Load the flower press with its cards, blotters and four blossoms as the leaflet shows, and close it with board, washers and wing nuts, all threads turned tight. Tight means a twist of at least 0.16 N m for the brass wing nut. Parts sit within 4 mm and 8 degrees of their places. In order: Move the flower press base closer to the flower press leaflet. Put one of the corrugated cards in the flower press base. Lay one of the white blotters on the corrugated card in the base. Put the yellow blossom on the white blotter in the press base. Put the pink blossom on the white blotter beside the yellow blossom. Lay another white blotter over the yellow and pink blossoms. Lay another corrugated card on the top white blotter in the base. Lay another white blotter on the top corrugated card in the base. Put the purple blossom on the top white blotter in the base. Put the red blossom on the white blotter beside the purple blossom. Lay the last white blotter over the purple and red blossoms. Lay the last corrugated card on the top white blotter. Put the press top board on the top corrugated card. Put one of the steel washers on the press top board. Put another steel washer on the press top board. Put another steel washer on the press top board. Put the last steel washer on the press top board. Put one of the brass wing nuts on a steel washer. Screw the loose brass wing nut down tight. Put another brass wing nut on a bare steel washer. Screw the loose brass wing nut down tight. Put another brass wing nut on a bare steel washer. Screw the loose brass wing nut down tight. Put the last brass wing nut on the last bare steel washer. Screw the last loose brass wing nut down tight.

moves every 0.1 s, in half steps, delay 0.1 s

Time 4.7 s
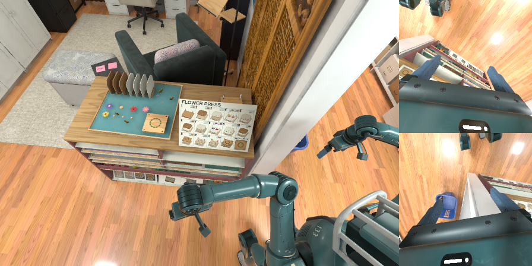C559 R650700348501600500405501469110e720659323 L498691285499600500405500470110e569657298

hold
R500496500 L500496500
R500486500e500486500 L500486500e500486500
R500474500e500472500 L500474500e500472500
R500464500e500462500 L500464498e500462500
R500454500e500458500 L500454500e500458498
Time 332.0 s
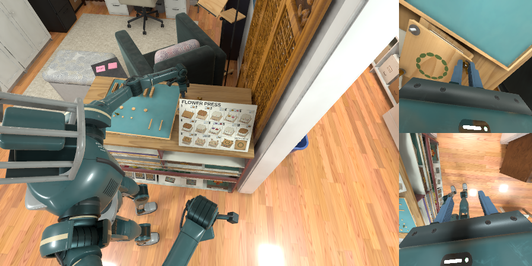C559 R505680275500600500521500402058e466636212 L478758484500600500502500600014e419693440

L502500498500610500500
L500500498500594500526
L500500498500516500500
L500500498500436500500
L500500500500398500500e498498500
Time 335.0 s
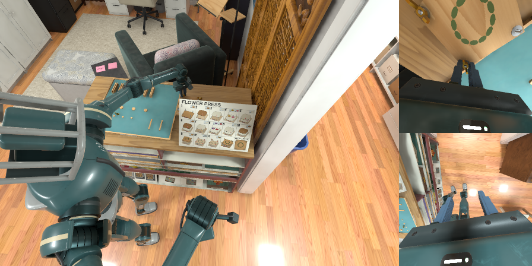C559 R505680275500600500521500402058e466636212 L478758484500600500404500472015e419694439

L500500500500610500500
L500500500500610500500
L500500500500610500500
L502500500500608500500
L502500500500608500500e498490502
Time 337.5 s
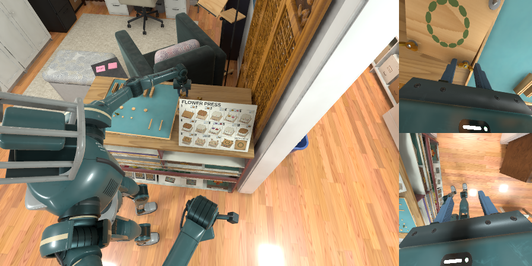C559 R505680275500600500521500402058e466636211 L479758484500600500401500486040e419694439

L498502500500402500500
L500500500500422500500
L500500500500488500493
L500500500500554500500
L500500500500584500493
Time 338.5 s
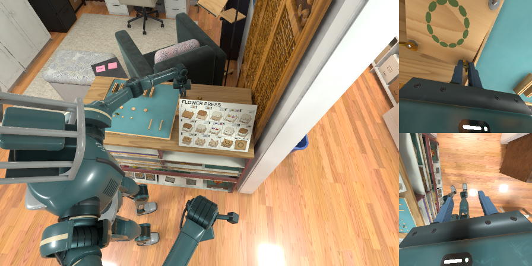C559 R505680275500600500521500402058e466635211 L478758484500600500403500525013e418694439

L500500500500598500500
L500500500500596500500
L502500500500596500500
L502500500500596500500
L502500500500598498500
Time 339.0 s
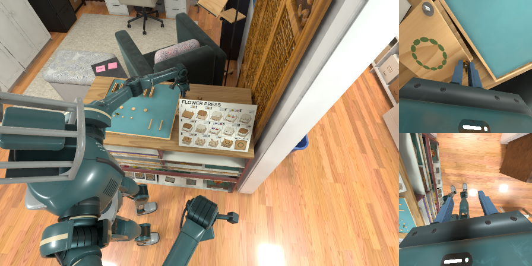C559 R505680275500600500521500402058e466635212 L478758484500600500463500593013e419693439

L502500500500598498500
L502500500500596500500
L502500498500594500500
L502498498500576500500
L500498498500560500500
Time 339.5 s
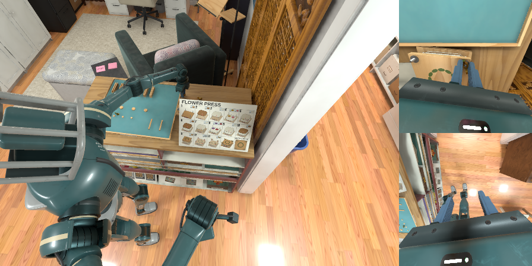C559 R505680275500600500521500402058e466636211 L478758484500600500550500587014e419693440

L500498498500544500493
L498500500500530500497e501492504
L498500500500518500500
hold
hold
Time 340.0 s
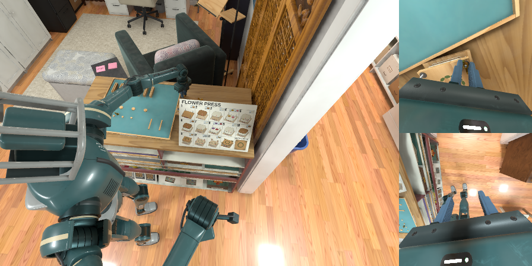C559 R505680275500600500521500402058e466636211 L479758484501600500573500568015e419692440

hold
L500500500500500500500
L500500500500500500508
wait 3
L498500500500508500500
L498500500500514500500
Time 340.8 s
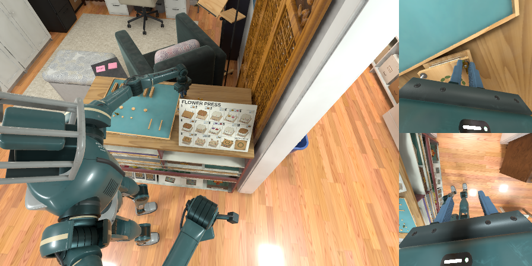C559 R505680275500600500521500402058e466636212 L479758484501600500574500567016e419692440

hold
L500500500
hold
hold
L500500500500492500510
L500498500500480500517
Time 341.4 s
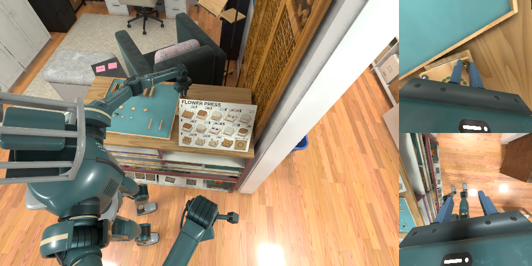C559 R505680275500600500521500402058e466636212 L479758484501600500574500567017e419692440

L500494500500476500500
L500484500500478500500
L500460500500486500500
L494440499500494500500
L466436492500490500500
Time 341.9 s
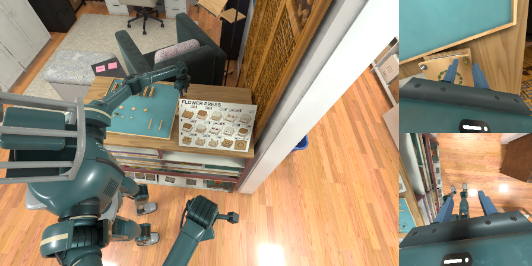C559 R505680275500600500521500402058e466636212 L479750484501600500562499578034e416689442

L434444482500484500496
L412460476500482500500
L403474473498482500497
L401484472498484500500
L401490470498488500500
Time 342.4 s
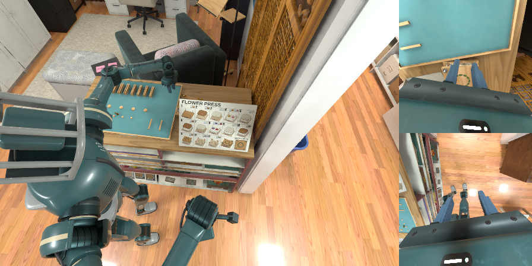C559 R505680275500600500521500402058e466636212 L453739477501600501548499588028e386678448

L398496468498488500500
L397498471498488500500e421406480
L399500472498488500500e427416471
L399504470498488500497
L399508470498488500500
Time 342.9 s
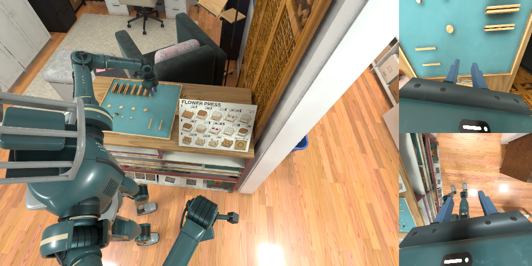C559 R505680275500600500521500402058e466636212 L428739470501600501539499592026e365653442

L399510472498488500500
L401512474498490500500
L401516474498490500500
L401520474500488500500
L401524474500488500497
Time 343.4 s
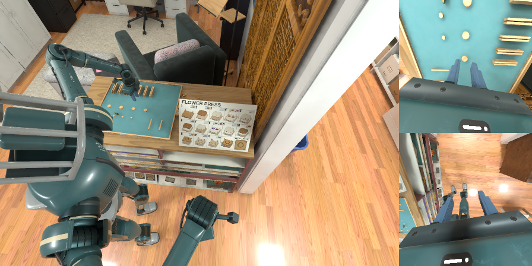C559 R505680275500600500521500402058e466636212 L400743462501600500528499596025e352639430

L403530473500486502500
L408536475500486502500
L412546476498486500500
L419554479498484500500
L436556484500484500500
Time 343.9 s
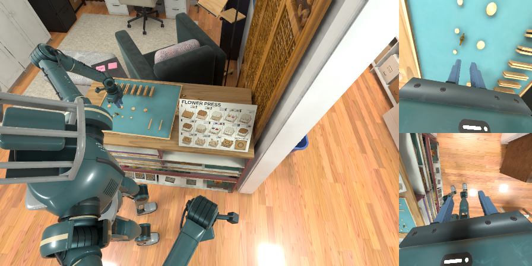C559 R505680275500600500521500402058e466636211 L373757455501600500513500599022e346637425

L457552488500488500500
L478532494500494502500
hold
hold
hold
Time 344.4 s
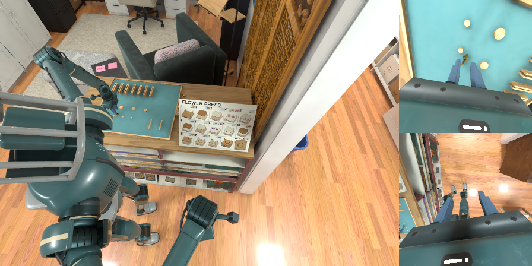C559 R505680275500600500521500402058e466636211 L369762454500600500509500600022e347640427

L500518498500496500500
L499536496
L500542498500498500500
L500538500
L500524500
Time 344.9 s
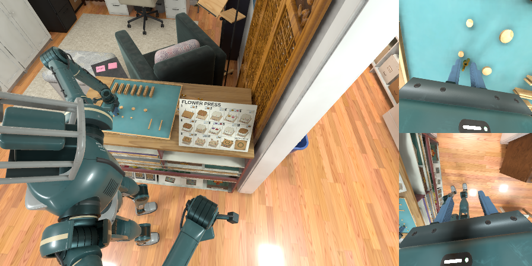C559 R505680275500600500521500402058e466636211 L369770453500600500507500600022e351645433

L500510500
L500504500
L500504500500500500493
hold
hold
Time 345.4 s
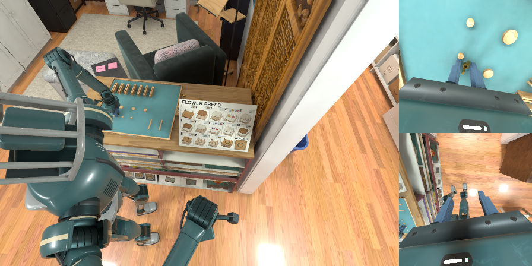C559 R505680275500600500521500402058e466636211 L369771453500600500506500600016e351646433

L501504504500500500494
hold
L500504502500500500496
hold
L500504502500500500496
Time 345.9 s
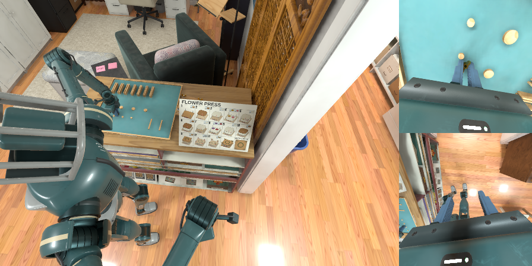C559 R505680275500600500521500402058e466636211 L369771453500600500506500600011e351646433

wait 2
L500472502
L505442503
L526430507498504500500
L554434514496508503500
L575446522494510503500
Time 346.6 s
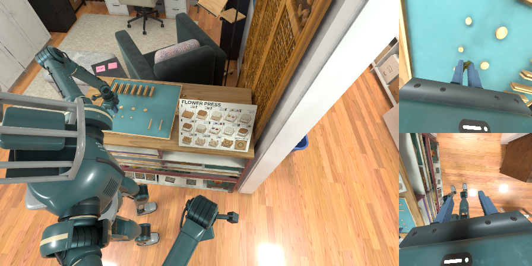C559 R505680275500600500521500402058e466636212 L373759454500600499508501600011e348638427

L586460526494510503500
L597464527498510502500
L598468522500508502500
L597472518500506502500
L601476518500504502500
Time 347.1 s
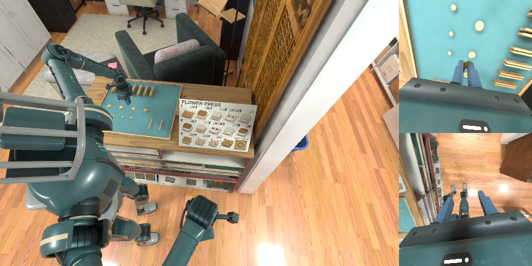C559 R505680275500600500521500402058e466636212 L398748461497600497517504598011e355642434

L602480513502504500500
L604482511
L603486507504500499500
L604488503504498499500
L604492501504496497500
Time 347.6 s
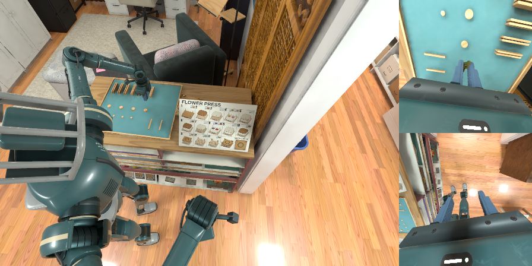C559 R505680275500600500521500402058e466636211 L427743464496600499519502598011e367655443

L603496497504494497500
L604502491504492497500
L605508486503490495500
L603514483501488496500
L598520477501486496500e579572497
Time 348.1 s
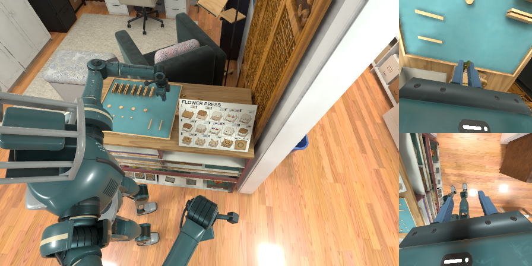C559 R505680275500600500521500402058e466636212 L456743461499600501511499599011e386678448

L583524476500486498500e572552493
L565522480500488498500
L536514487
hold
hold
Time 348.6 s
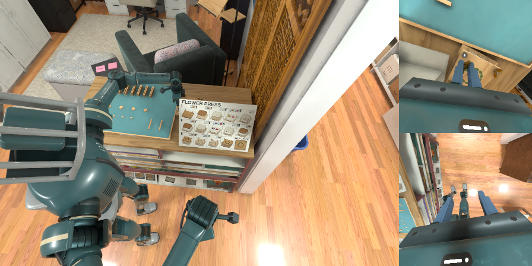C559 R505680275500600500521500402058e466636212 L473748456500600501502499600011e399687446

hold
L498514498498494500500
L495528497498488498500
L495530497498488498500
L496524499500492500500
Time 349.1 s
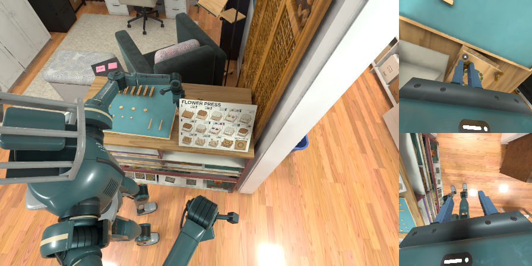C559 R505680275500600500521500402058e466636212 L472752456501600500496500600011e398688446

L498520498500496500500
L500514500500498500500
L500512500
L500514500
L500514500
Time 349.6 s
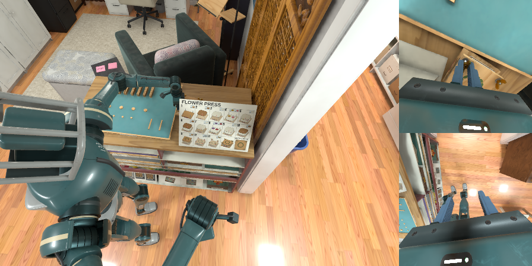C559 R505680275500600500521500402058e466636212 L472756456500600499493501600011e398689446

L500516500
L500508500
hold
hold
L500502500500538500510
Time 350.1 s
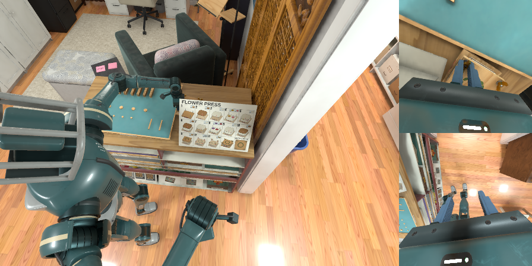C559 R505680275500600500521500402058e466636212 L472758456500600499493501600011e398690445

L500500500502578500503
L500498500502592500500
L500498500500594500500
L500498500500596500500
L500500500500594500500
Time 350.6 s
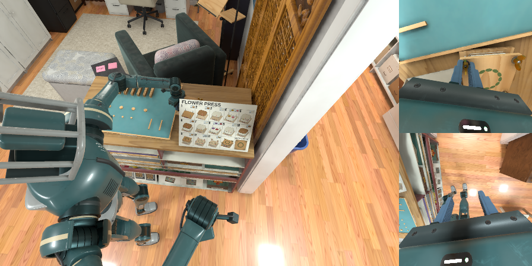C559 R505680275500600500521500402058e466636212 L472758456500600500569500572014e398690446

L500500500500594500500
L500500500500594500500
L500500500502594500500
L500500500502594500500
L500500500500594500500e500490502
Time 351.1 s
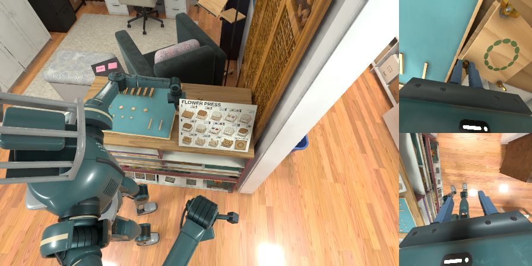C559 R505680275500600500521500402058e466636212 L472758456500600500599500490015e398689446

L500500500500594500500
L500500500500596500500
L500500500500582500525
L500500500500508500500
L500500500500432500500
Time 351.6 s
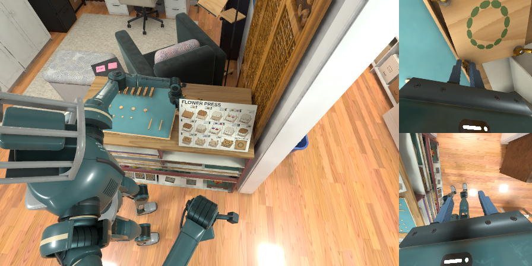C559 R505680275500600500521500402058e466636211 L471758456500600500575500434028e398688446

L500500500500398500500
L500500500500392500500
L500500500500392500500
L500500500500390500500
L500500500500392500500
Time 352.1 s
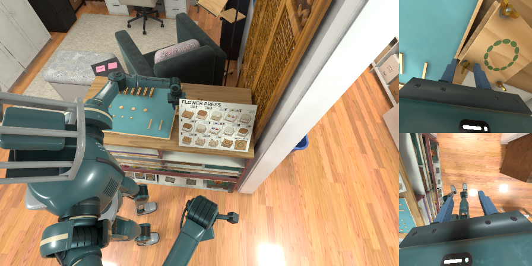C559 R505680275500600500521500402058e466636211 L472758456500600500596500529040e398689446

L500500500500392500500e500498500
L500500500498392498500
L500500500500392498500
L500500500500390500500
L500500500498390500500
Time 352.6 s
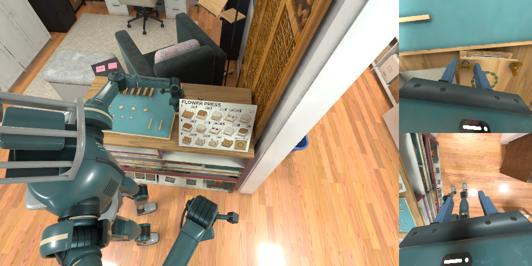C559 R505680275500600500521500402058e466635211 L472758456501600500523499597040e398690446

L500500500498392500500
L500500500500394500493
L500500500500400500500
L500500500498422500500e502496502
L500502500500486500493
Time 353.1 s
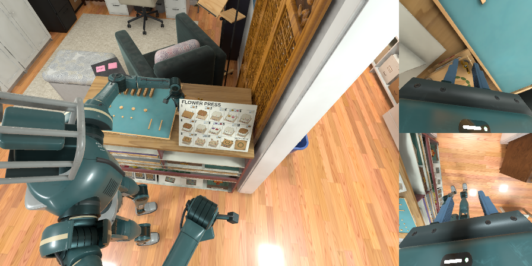C559 R505680275500600500521500402058e466636211 L471758455500600500436500577033e398690445

L500500502500554500500
L500500500500592500493
L500498500500604500500
L500498500500606500495
L500500500502608500500
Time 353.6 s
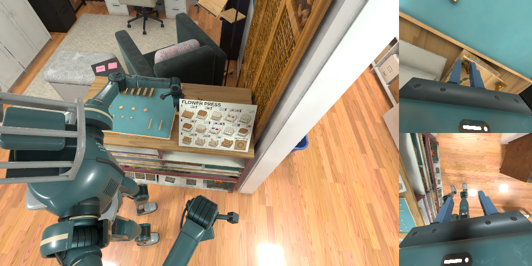C559 R505680275500600500521500402058e466636212 L472758456500600500509500600015e398690446

L500500500502608500500
L500500500500608500500
L500500500500608500500
L500500500500608500500
L500500500500608500500
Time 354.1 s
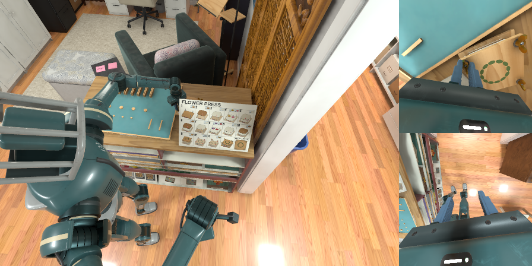C559 R505680275500600500521500402058e466636212 L472758456501600500591500542015e398689446

L500500500502610500500
L500500500502608500500e500490502
L500500500500608500500
L500500500500608500500
L500500500500602500500
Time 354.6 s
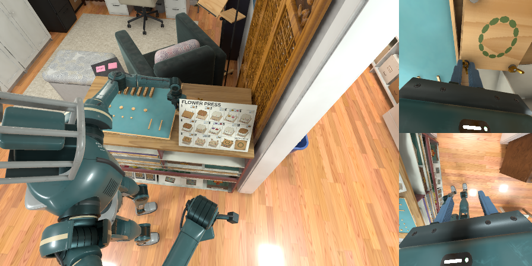C559 R505680275500600500521500402058e466635211 L471758456500600500582500443015e398688446

L500500500500562500500
L500500500500522500500
hold
hold
L500500500500454500525
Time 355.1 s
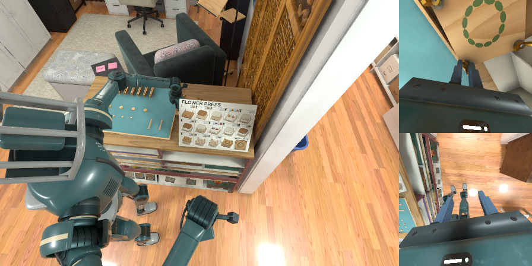C559 R505680275500600500521500402058e466635211 L471758456500600500563500422015e398688446

L500500500500406500500
L500500500500392500500
L500500500500392500500
L500500500500392500500
L500500500500392500500
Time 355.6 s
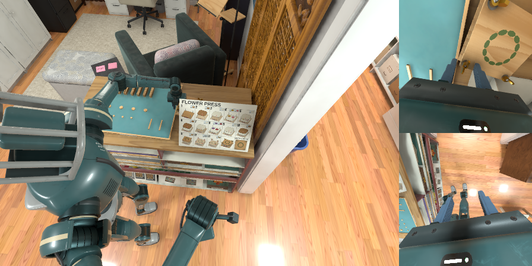C559 R505680275500600500521500402058e466635211 L472758456500600500600500509040e398689446

L500500500500392500500e498498500
L500500500500390500500
L500500500498390500500
L500502500498392500500
L500500500500392500500
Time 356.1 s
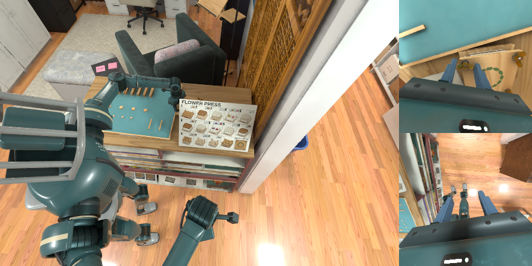C559 R505680275500600500521500402058e466636211 L472758456500600500542500591040e398690446

L500500500500394500500
L500500500500392500500
L500500500500392500493e498498500
L500500500500402498500
L500500500500422498500
